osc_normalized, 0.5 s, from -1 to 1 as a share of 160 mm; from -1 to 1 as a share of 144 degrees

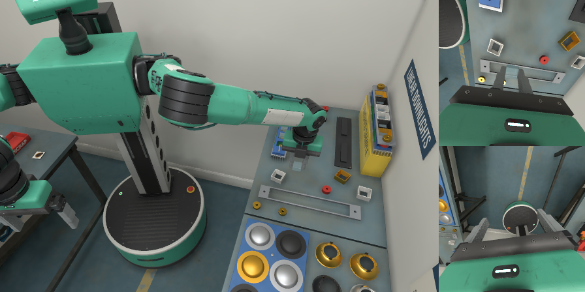R 577 39 1115, 0 0 -100, 0 -100 0, 110. L 300 661 921, 1 0 -100, 33 94 0, 27. Base. Camera 880 430 1633, -69 -2 -72, 3 100 -6

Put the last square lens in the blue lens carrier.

[0.000, 0.000, 0.000, 0.000, 0.000, 0.000, -1.00, -0.713, -0.050, -0.004, 0.000, 0.000, 0.000, 0.58, 0.000, 0.000, 0.000]
